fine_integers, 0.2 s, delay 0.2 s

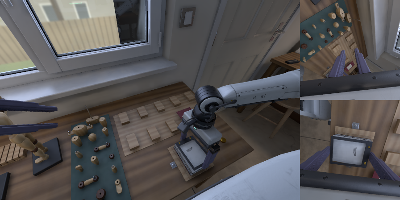R 280 -277 70, -13 -1 -99, 99 2 -13, 123. L 416 125 320, 45 -46 -77, 80 -18 57, 30. Base. Camera 145 -31 568, 66 -27 -70, -38 -92 0
28010,-27693,6986,-21337,-21832,1426,12335,41638,12471,32006,19943,14244,1373,2972,0,0,0

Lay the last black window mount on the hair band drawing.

27911,-27636,6792,-21303,-21782,1432,12000,41637,12470,31999,19942,14244,1370,2972,12,0,0
